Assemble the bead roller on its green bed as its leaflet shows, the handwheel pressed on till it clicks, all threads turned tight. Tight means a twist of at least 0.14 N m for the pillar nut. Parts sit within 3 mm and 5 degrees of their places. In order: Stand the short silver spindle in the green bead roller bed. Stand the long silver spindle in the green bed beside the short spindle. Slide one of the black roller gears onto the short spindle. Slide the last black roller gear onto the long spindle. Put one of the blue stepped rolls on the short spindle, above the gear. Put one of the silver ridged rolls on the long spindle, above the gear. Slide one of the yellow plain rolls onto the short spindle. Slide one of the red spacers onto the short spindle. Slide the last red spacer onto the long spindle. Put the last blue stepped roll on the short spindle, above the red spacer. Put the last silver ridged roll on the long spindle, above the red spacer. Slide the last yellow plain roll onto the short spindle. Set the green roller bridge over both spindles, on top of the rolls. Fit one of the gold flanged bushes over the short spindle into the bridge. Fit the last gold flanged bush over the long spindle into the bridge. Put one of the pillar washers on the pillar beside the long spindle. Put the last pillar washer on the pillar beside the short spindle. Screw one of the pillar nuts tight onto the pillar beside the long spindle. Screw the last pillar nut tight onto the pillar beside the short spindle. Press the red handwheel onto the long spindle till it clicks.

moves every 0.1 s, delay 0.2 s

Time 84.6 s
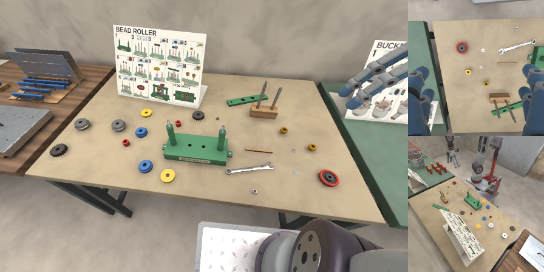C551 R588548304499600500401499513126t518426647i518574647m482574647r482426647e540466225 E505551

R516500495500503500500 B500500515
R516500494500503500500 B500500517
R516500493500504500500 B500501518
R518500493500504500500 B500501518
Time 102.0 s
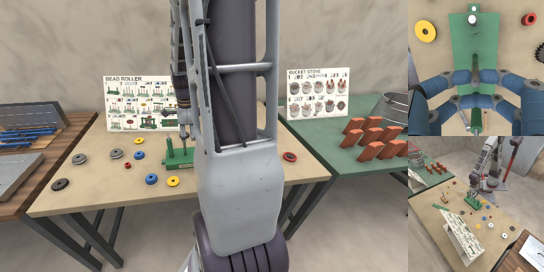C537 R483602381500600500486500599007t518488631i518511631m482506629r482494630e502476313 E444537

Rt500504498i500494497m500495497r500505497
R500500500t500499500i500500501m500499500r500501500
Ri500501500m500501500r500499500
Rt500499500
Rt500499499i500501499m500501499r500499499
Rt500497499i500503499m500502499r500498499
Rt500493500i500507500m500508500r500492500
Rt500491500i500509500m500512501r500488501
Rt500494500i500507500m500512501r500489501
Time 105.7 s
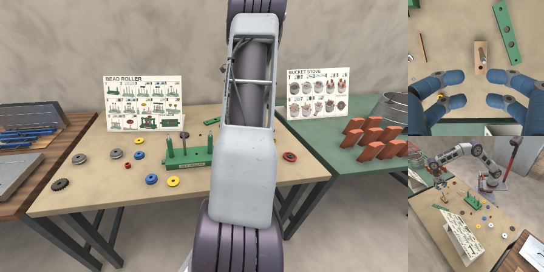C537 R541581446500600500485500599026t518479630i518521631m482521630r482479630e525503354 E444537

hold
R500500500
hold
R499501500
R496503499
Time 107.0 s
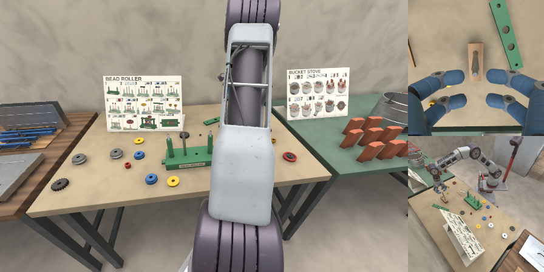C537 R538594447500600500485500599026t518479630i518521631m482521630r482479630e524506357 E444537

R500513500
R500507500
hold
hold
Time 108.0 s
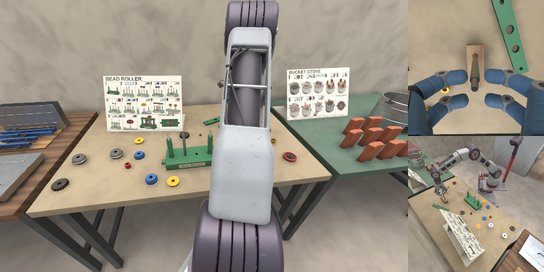C537 R538600447500600500485500599016t518484630i518517631m482518630r482483630e524508358 E444537

Rt500503500i500495500m500496501r500505500
Rt500503500i500495500m500496501r500505500
Rt500499500i500499500m500495500r500505500
Ri500500499m500495500r500505500
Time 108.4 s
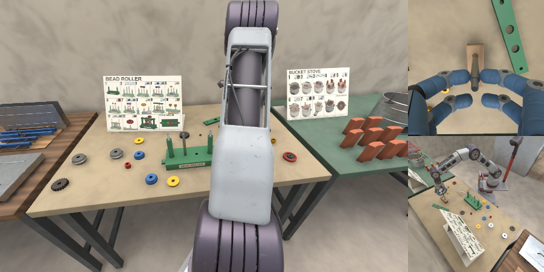C537 R538600447500600500485500599009t518486631i518512631m482513631r482489631e524508358 E444537

Rm500494500r500505500
Rm500495500
Rt500503499i500496498m500497498r500503498
Rt500509496i500487494m500490493r500511493
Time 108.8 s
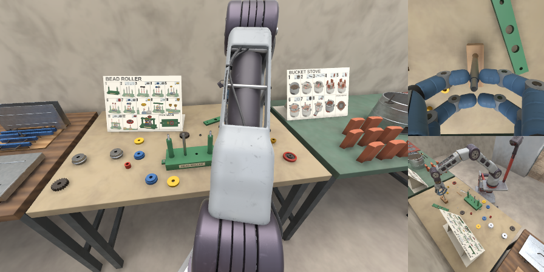C537 R538600447500600500485500599011t518485631i518512631m482508631r482494631e524508358 E444537

Rt500514492i500481488m500483487r500517487
Rt500512493i500483489m500484489
R500499500t500512493i500482489m500483489r500516489
R500494500t500512493i500481488
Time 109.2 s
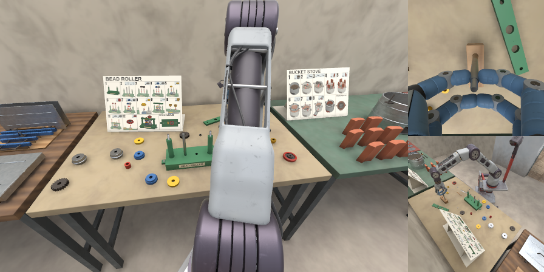C537 R538600447500600500485500599006t518488630i518510630m482506629r482496629e524508358 E444537

R500486500m500483489r500517489
R500473500t500513492m500483488r500517488
R500463499i500480487
R499459498t500514491i500479486m500482487r500518487
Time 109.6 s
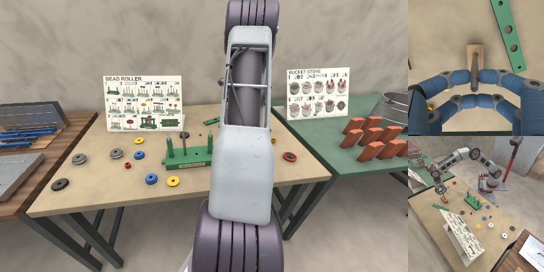C537 R538594447500600500485500599006t518488631i518510631m482506630r482496629e524506357 E444537

R497462495
R490470484
R482478470
R474488458
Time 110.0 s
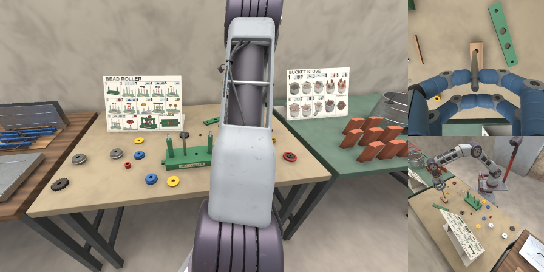C537 R536579444500600500485500599006t518488631i518510631m482506630r482496629e522500351 E444537

R469496450
R467501446
R467505446
R467507447
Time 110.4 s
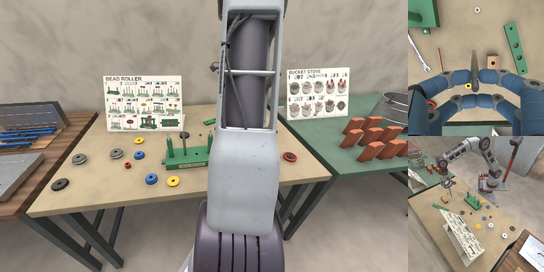C537 R524576424500600501485499599006t518488631i518510631m482506630r482496629e516486333 E444537

R467509447
R467510447
R468511448
R472510453
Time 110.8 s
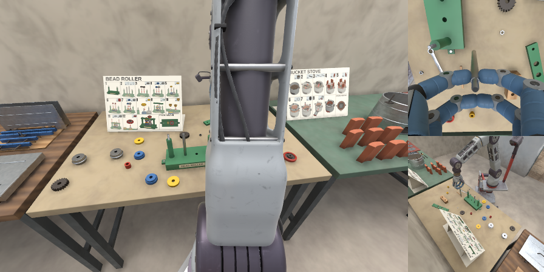C537 R510580402500600501486499599006t518488631i518510631m482506630r482496629e511477315 E444537

R476509461
R483507473
R490504483
R496502492
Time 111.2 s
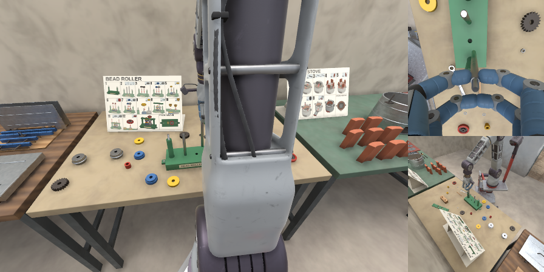C537 R500584385500600501486500599006t518488631i518510631m482506630r482496629e509473303 E444537

hold
hold
hold
R496502501
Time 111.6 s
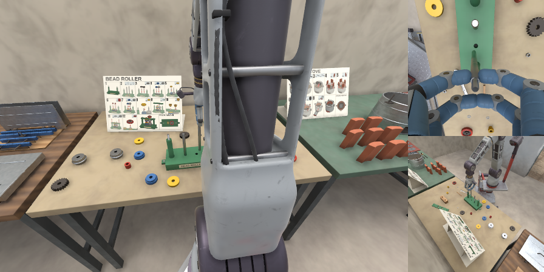C537 R499585383500600500486500599006t518488631i518510631m482506630r482496629e509473302 E444537

R492506502
R491511503
R493513502
R496512501
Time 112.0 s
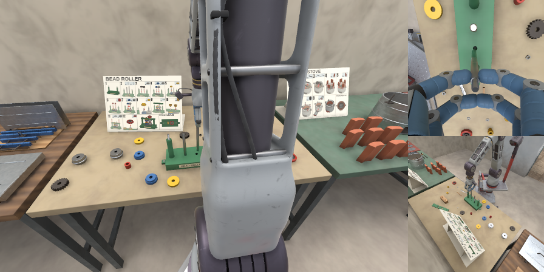C537 R496587384500600500486500599006t518488631i518510631m482506630r482496629e508474304 E444537

R498510500
R500508500
R500508500
R500511498
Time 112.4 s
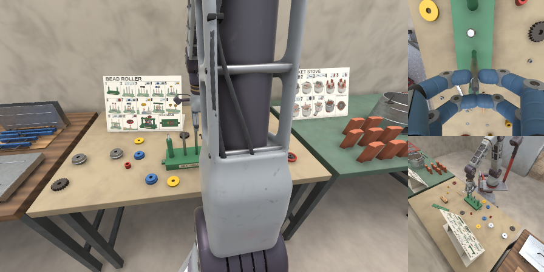C537 R495592384500600500486500599006t518488631i518510631m482506630r482496629e507474307 E444537

R500514497
R501513497
R501510498
R500505499
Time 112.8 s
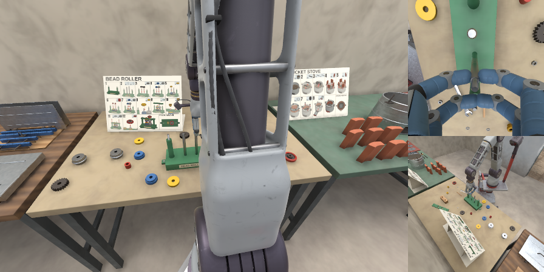C537 R495597383500600500486500599006t518488631i518510631m482506630r482496629e507475310 E444537

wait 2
R500501500
Rt500510494i500482489m500485490r500515490
Rt500506501i500488497m500489498r500510498
Rt500485515i500510514m500514516r500485516
Rt500458519i500544520m500548521r500453522
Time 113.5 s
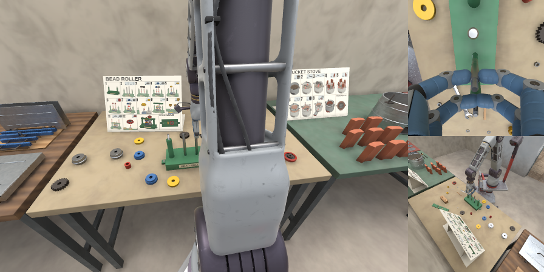C537 R495598383500600500486500599006t518488631i518510631m482506630r482496629e506475310 E444537

Rt500445513i500557515m500562514r500441516
Rt500458502i500550503m500550503r500449503
Rt500478497m500528495r500469495
Rt500489497i500514496m500513496r500483495
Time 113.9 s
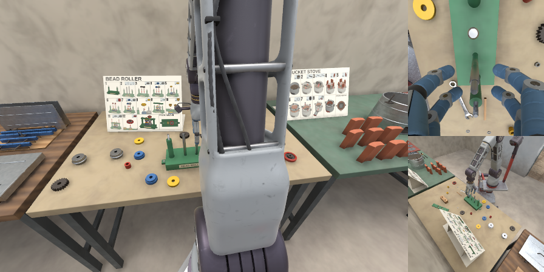C537 R495599383500600500486500599094t518442650i518553651m482554652r482449652e506475311 E444537

hold
Rt500497499m500504499
Rt500501500i500500499m500500499r500500499
R500495500t500510500i500496500m500496500r500504500
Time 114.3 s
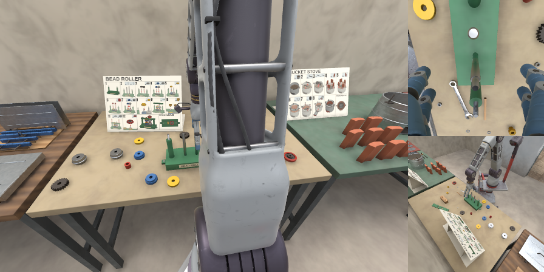C537 R495599383500600500486500599126t518426647i518573647m482573647r482427647e506475311 E444537

R500488500t500513500i500492500m500492500r500508500
R500477500t500511500i500490500m500490500r500510500
R499467500t500507500i500489500m500490500r500511500
R491466498t500505500i500490500m500490500r500510500
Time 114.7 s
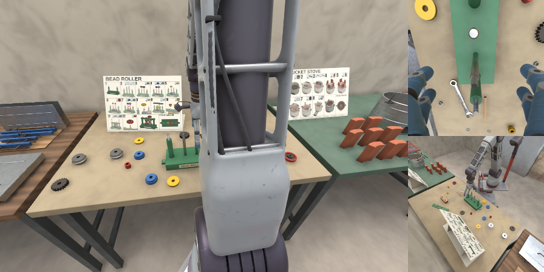C537 R495595383500600500486500599114t518437647i518567647m482567647r482432647e507474307 E444537

R478473494t500504500i500489500m500489500r500510500
R461485490t500504500i500489500m500489500r500511500
R447495486t500505500i500489500m500489500r500511500
R439504485t500507500i500489500m500489500r500511500
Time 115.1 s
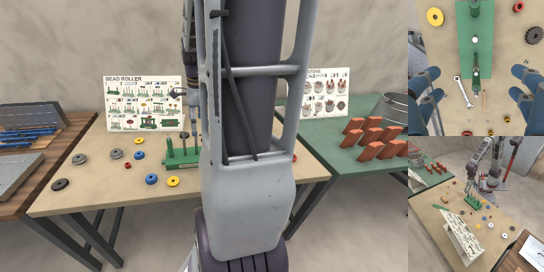C537 R489583381500600500486500599094t518444647i518554647m482554647r482445647e506473300 E445537

R437509484t500507500i500488500m500489500r500511500
R436512484t500508500i500488500m500488500r500512500
R436514483t500508500i500495500m500495500r500505500
R437516483t500508500i500495500m500495500r500505500
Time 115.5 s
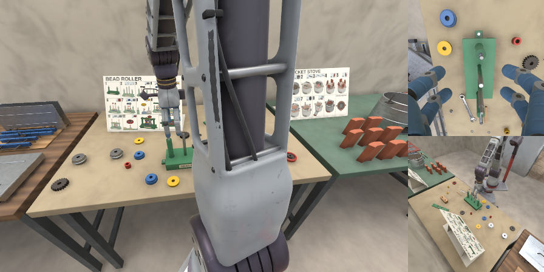C537 R464585375501600500486500599073t518452647i518541647m482542647r482458647e498474302 E444537

R437518484t500508500m500497500r500503500
R437519484t500504500i500498500
R437519484t500505500
R438519484t500504499i500494499m500493499r500507499
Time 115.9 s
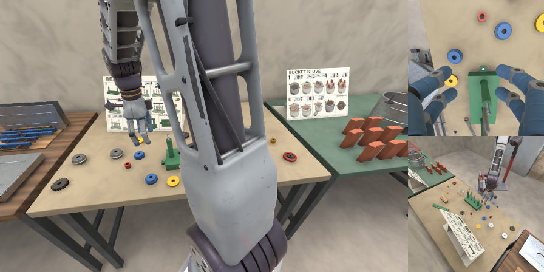C537 R437591368501600500486500599057t518461647i518535647m482536647r482464647e486478307 E444537

R439520485t500501500i500499500m500499500r500501500
R439520485t500501500m500501500
R438520484i500503500m500503500
R438521484i500502500
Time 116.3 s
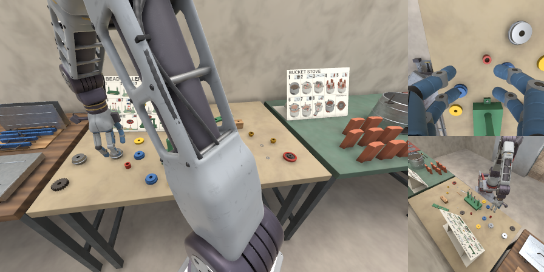C537 R411599361501600500486500599051t518465647i518532646m482532647r482468646e469485311 E444537

R439522484
R440522484
R440521484
R443520486
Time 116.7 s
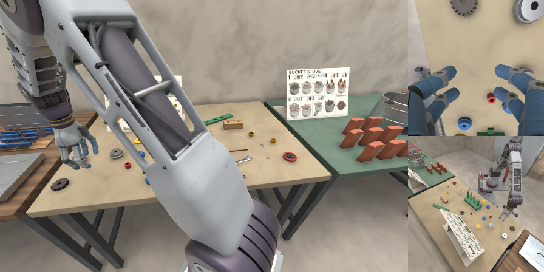C537 R385608354501600500486500599053t518465647i518534647m482534647r482466647e451496313 E444537

R450519487
R463514490
R476509494
R488504497
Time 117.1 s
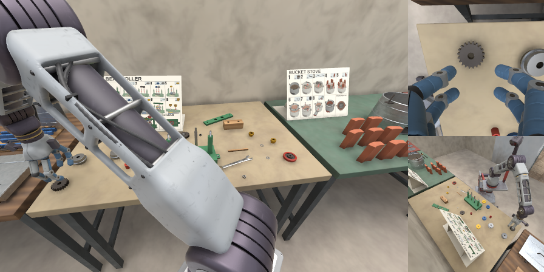C537 R363616348501600500486501599053t518465647i518534647m482535647r482466647e436510313 E444537

R496502499500501501500
hold
hold
R503503499
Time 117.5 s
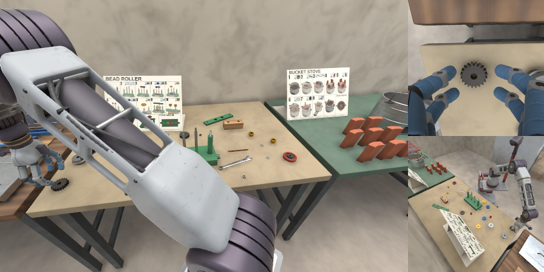C537 R358618347500600500486500599053t518465647i518534647m482535647r482466647e435512312 E444537

R507506498
R507512499
R505517499
R502520500
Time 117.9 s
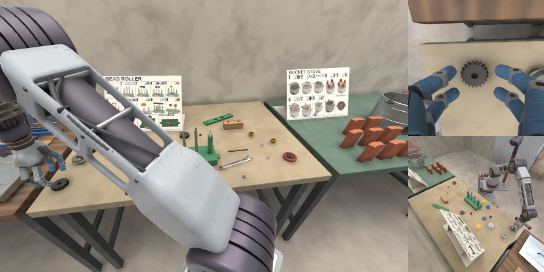C537 R360620347500600500486500599053t518465647i518534647m482535647r482466647e435511312 E445537

R501517500
R500514500
R500510500
R500506500
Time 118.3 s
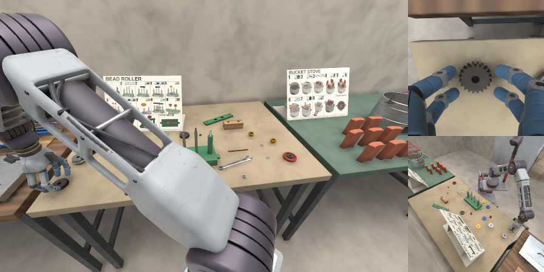C537 R361627346500600500486500599053t518465647i518534647m482535647r482466647e433514313 E444537

hold
hold
hold
Rt500504500i500497500m500497500r500504500
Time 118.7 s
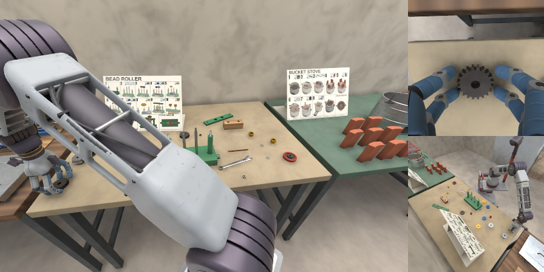C537 R361629346500600500486500599053t518465647i518534647m482535647r482466647e433515314 E444537

Rt500505500i500495500m500495500r500505500
Rt500506500r500505500
Rt500506500i500495500m500495500r500505500
Rt500506500i500495500m500495500r500506500
Rt500506500i500495500m500495500r500506500
Rt500506500i500495500m500495500r500506500
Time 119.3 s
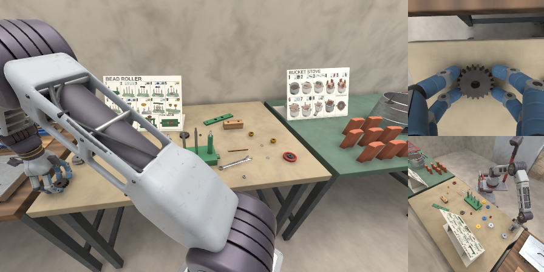C537 R361629346500600500486500599040t518472647i518529647m482529647r482472647e433515314 E444537

Rt500506500i500495500m500495500r500500499
Rt500501500i500495500m500499500
Rt500509497i500488497m500488497r500513496
Rt500517493i500477491m500477491r500525491
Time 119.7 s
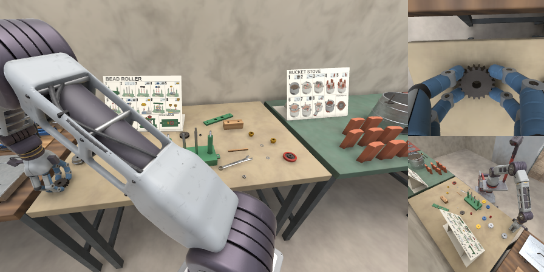C537 R361629346500600500486500599032t518477648i518525647m482526647r482475647e433515314 E444537

Rt500518493i500477491m500476491r500525492
R500496500
R500489500i500477491r500523492
R507480502t499517493m500476491r500524491
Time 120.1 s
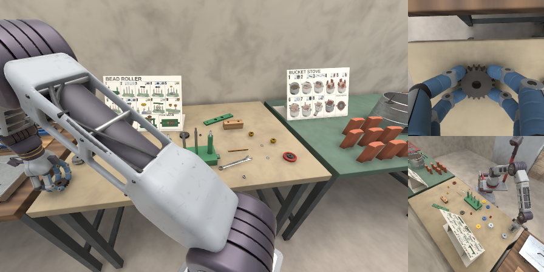C537 R361629346500600500486500599028t519479646i518523646m482524646r482478646e433514314 E444537

R519473505i500476490
R534468509t499519492i500474489m500474489r500526489
R547468513t500521491i500471487m500470487r500529487
R555471516t500522490i500469486m500468486r500531486
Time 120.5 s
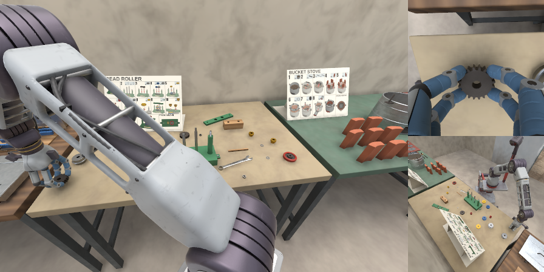C537 R366621348500600500486500599028t519479646i518523646m482524646r482478646e440506313 E444537

R559474517
R560476517r500531486
R560477517
R560479517
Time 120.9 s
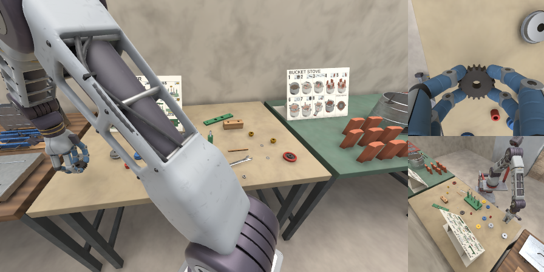C537 R389609354499600500486500599027t519480646i518523646m482523646r482478646e458491313 E445537

R561480517500499499500
R562481518
R562481518
R562481518
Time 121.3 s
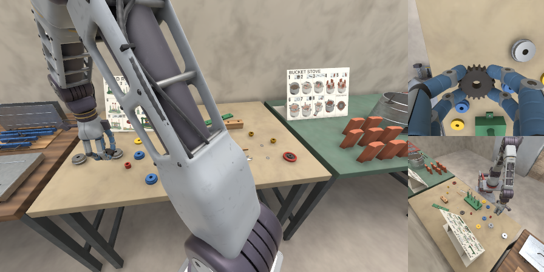C537 R415600361499600500486500599027t520480646i518523646m482523646r482478646e476482310 E444537

R562482517
R562483518
R562483518
R562483518
